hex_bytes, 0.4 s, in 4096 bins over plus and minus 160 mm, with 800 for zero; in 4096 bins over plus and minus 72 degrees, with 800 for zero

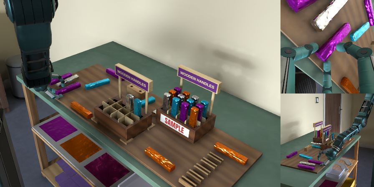R -379 796 1237, 52 72 46, 85 -35 -40, 45, tips 0 -31 152, 27 15 152, -27 15 152. Base. Camera 834, 1 55 84, 100 -2 0

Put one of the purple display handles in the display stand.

7FA7FE815800800800C2580084D8057C77D38018357E7801800800800
